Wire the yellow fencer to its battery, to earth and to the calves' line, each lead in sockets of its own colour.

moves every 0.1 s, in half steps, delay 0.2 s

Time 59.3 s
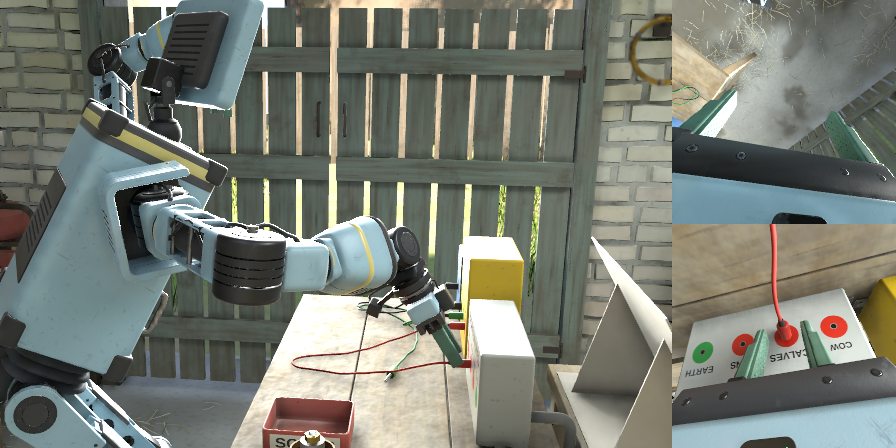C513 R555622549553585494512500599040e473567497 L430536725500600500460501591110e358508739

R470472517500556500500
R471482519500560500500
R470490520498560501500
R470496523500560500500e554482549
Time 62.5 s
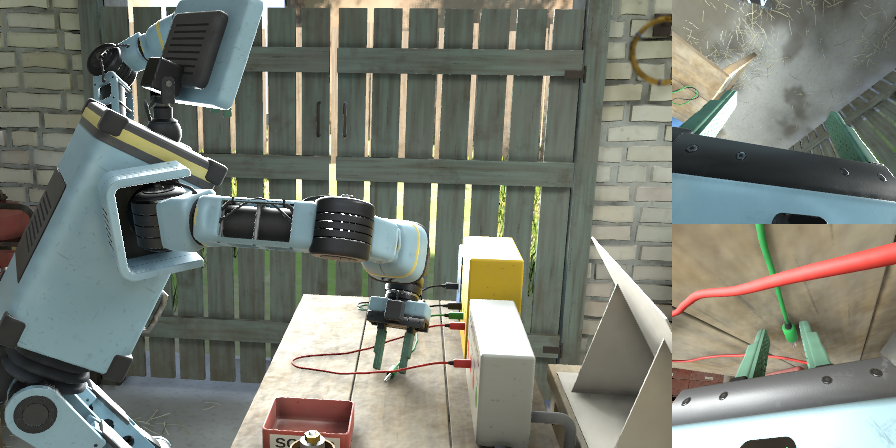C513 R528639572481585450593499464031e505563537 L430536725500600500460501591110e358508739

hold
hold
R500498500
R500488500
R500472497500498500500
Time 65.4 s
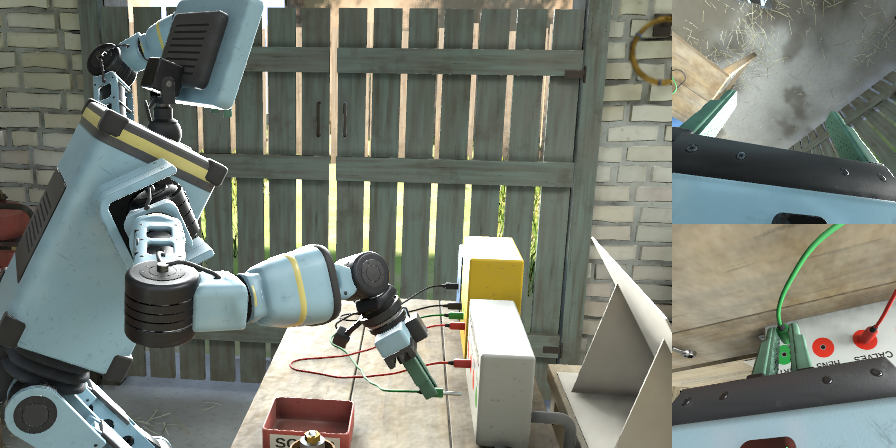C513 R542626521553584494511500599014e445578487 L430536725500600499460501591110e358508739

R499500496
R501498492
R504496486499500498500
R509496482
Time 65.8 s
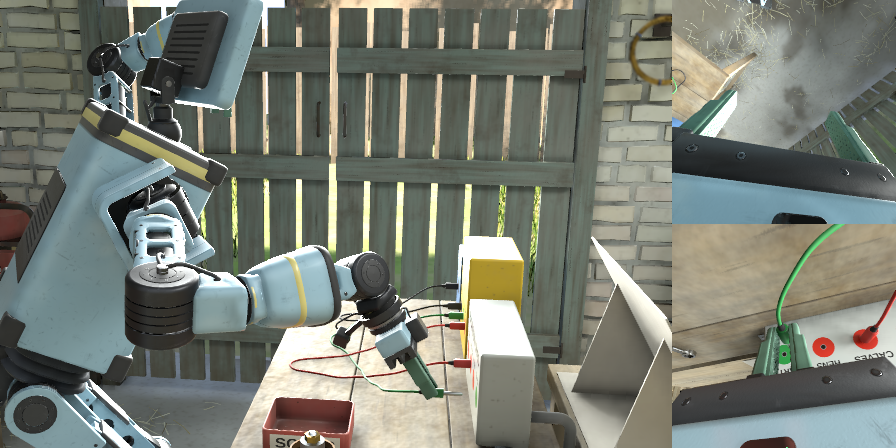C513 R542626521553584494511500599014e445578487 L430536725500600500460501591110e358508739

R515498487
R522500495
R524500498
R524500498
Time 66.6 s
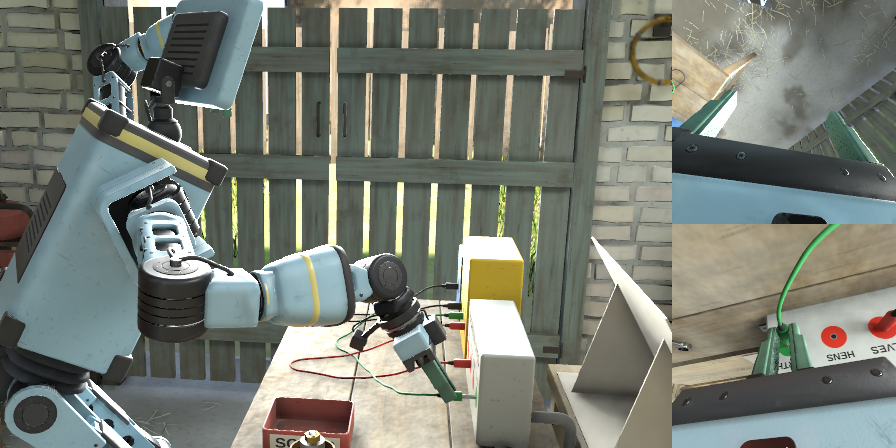C513 R549625517554584493511500599014e450575488 L430536725500600500460501591110e358508739

R530500498
R534500497
R530500498
R523500499
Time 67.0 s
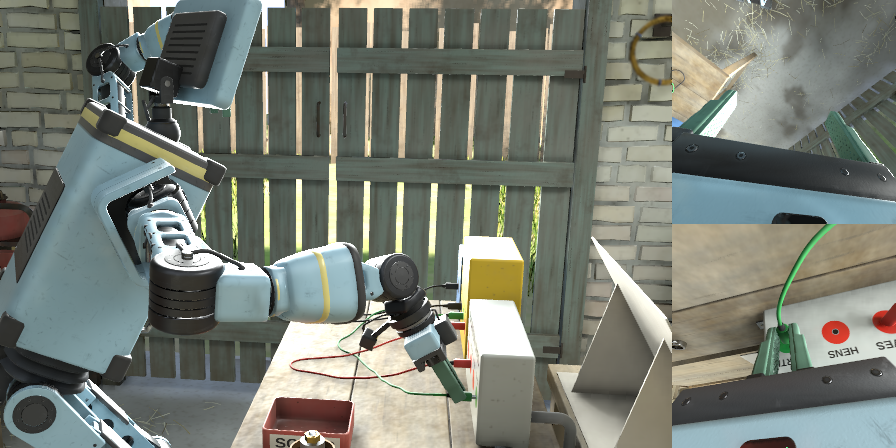C513 R552625517552585493511501599014e454573489 L429536725501600499460501591110e358508739

hold
hold
R523500499
hold
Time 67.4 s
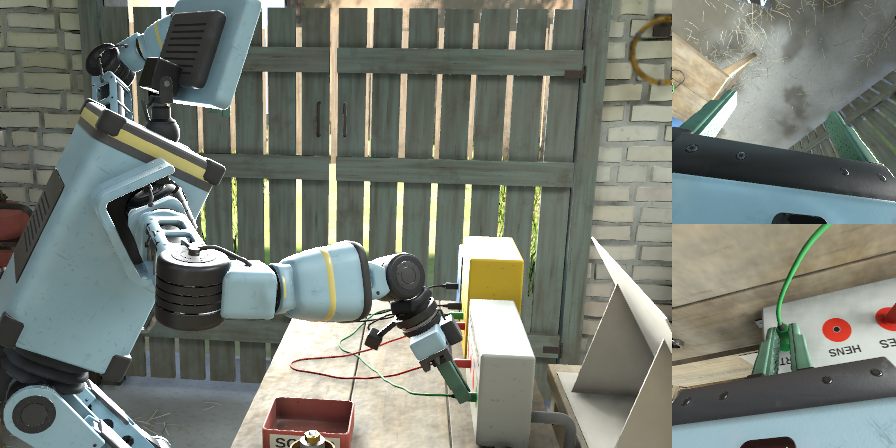C513 R554625517551585493511501599014e455573489 L429536725501600499460501591110e358508739

R523500499
R517500499
R510500499
R501500502e487514498
R497500503e486512496
R497500503
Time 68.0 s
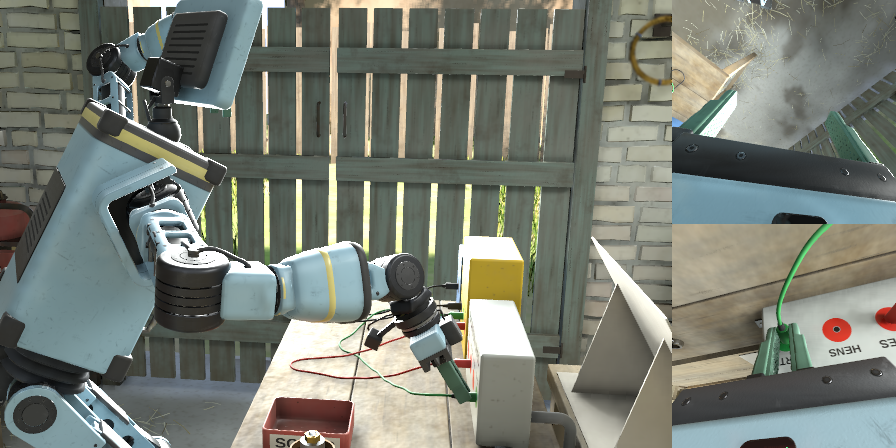C513 R554625516552585493511501599014e455573489 L429536725500600500459501591110e358508739

R497500503
hold
hold
R500500500500500500500
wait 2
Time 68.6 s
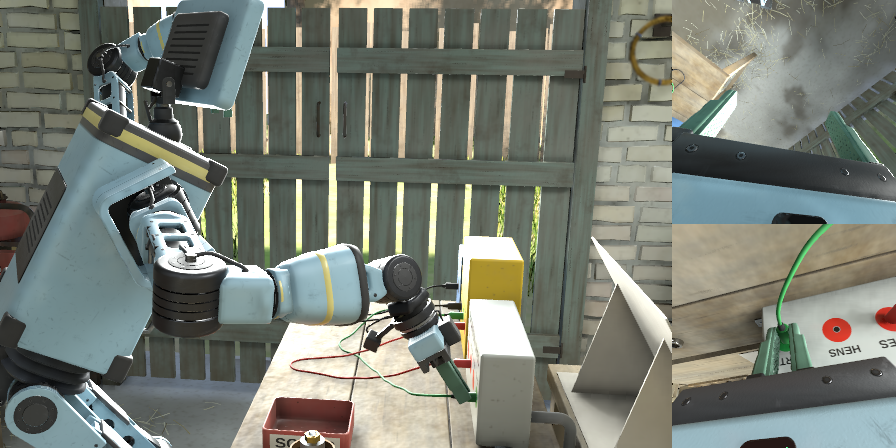C513 R554625517554584493511501599014e454574489 L430536725500600500460501591110e358508739

hold
R497500500500500500513
hold
hold
hold
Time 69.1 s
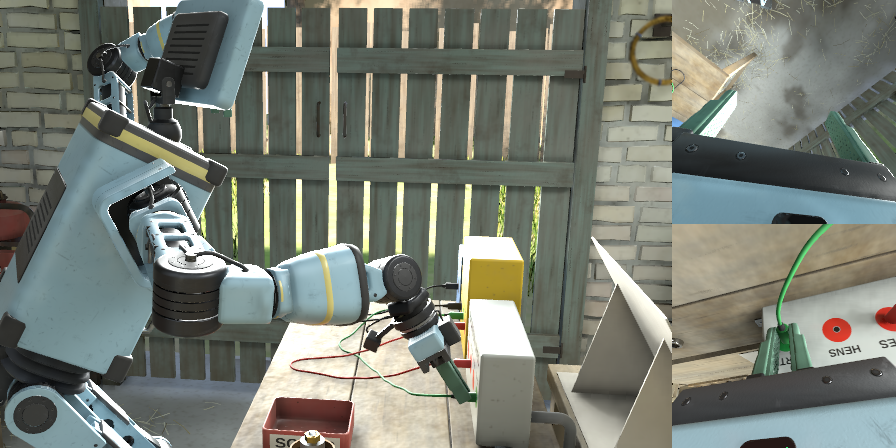C513 R554625516554584493511501599014e454574489 L430536725500600500460501591110e358508739

R500496500500500500514
R494490502
R487478503502500499500
R479460502
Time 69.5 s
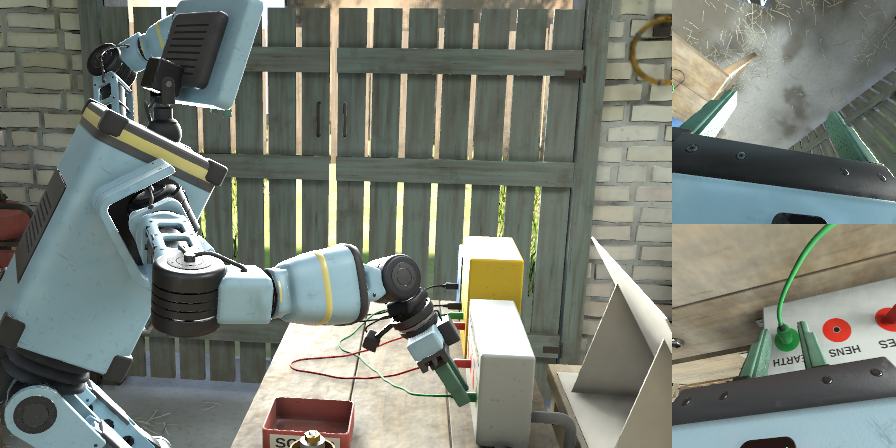C513 R553624517554584493511501599041e453574489 L430536725500600500460501591110e358508739

R468442506
R460430508
R452424512e476518497
R445426515
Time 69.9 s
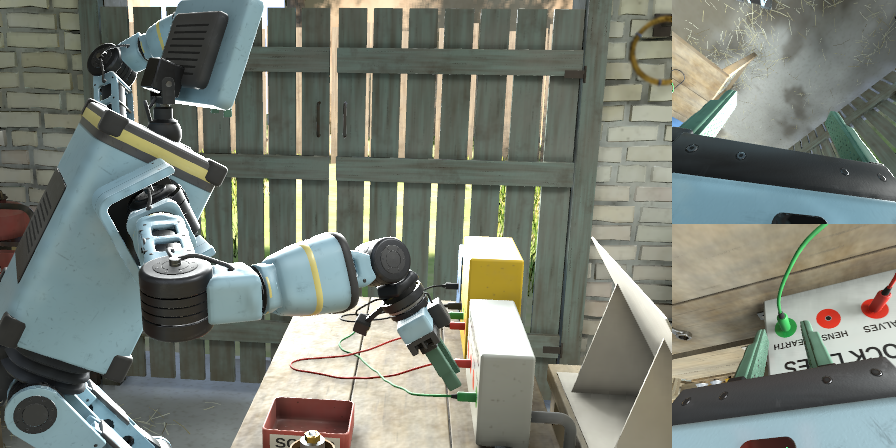C513 R549616517554584494511500599041e449576487 L430536725500600500460501591110e358508739

R439430517
R436434520498500501500
R437442522
R443454519e483498496
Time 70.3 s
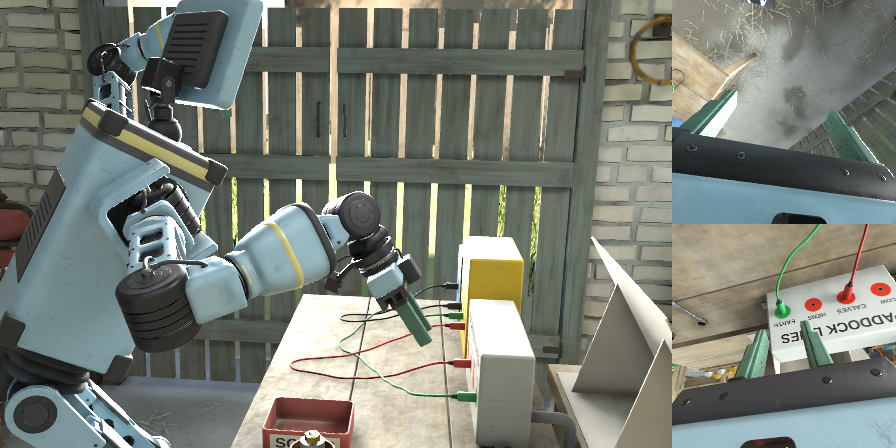C513 R535598521554584494511500599041e443579486 L430536725500600500460501591110e358508739

R453466516e487496498
R469480513
R482488510
hold
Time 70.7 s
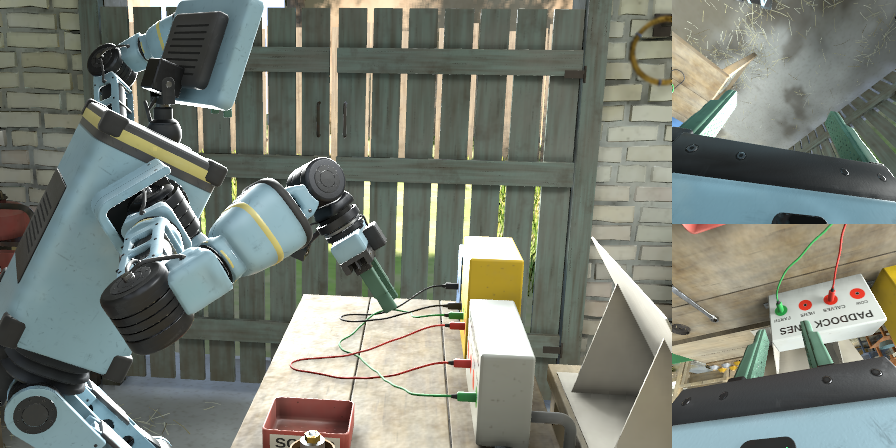C513 R523588525554584494511500599041e440578486 L429536725500600500460501591110e358507739

hold
hold
hold
hold
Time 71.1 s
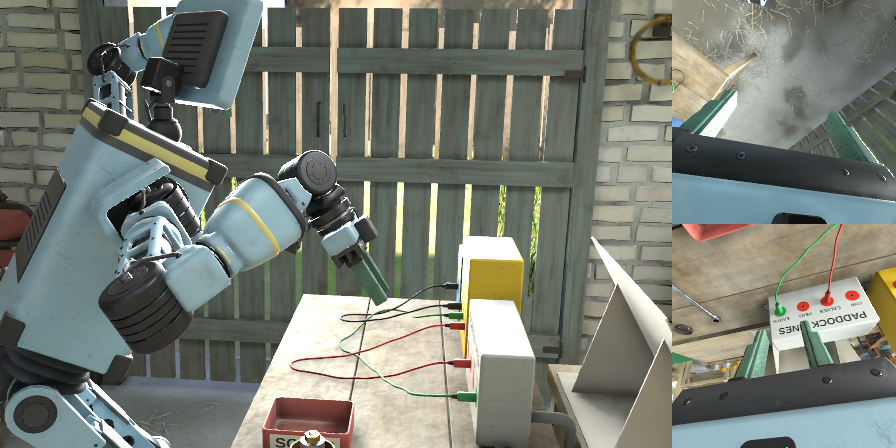C513 R522588526554584494511500599041e440578486 L430536725500600500460501591110e358508739

hold
hold
hold
hold
R501500502
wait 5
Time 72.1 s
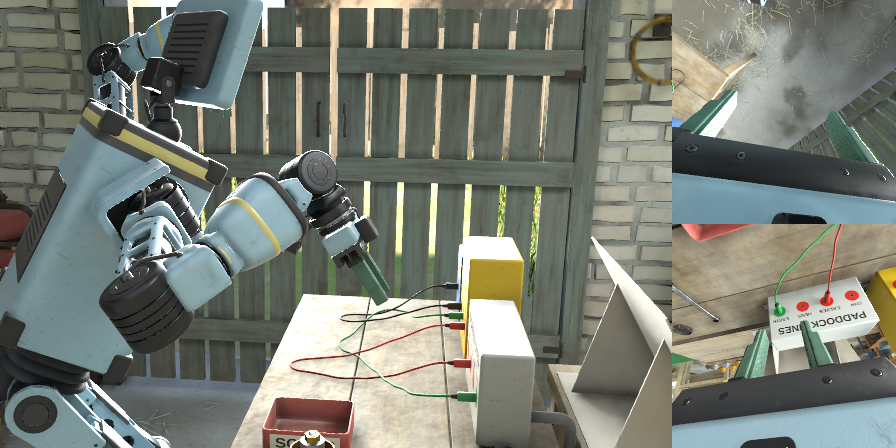C513 R522588526554584494511500599041e440578486 L430536725500600500460501591110e358508739

hold
hold
hold
hold
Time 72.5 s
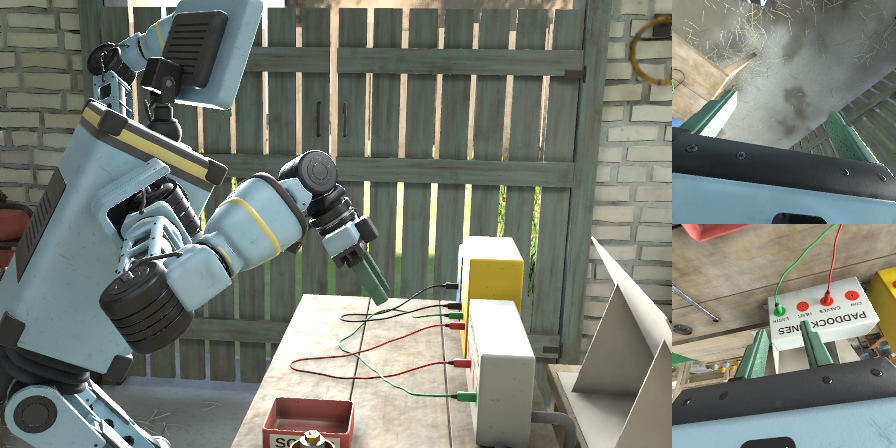C513 R522588526554584494511500599041e440578486 L430536725500600500460501591110e358508739

hold
hold
hold
hold
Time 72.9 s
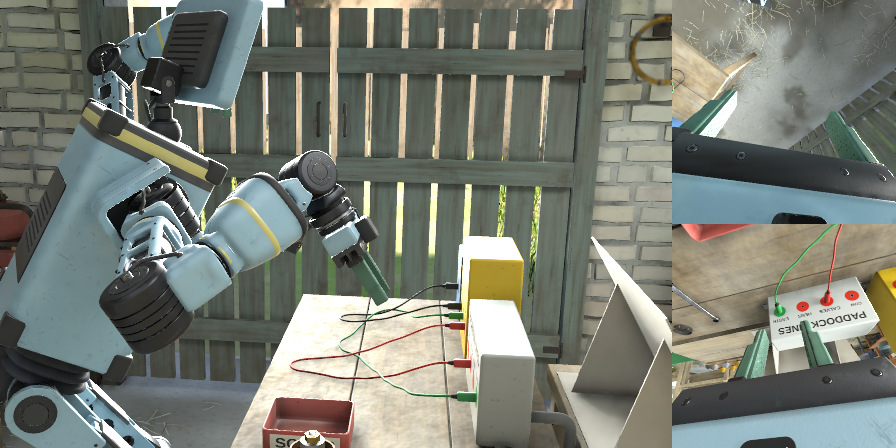C513 R522588526554584494511500599041e440578486 L430536725500600500460501591110e358508739

done
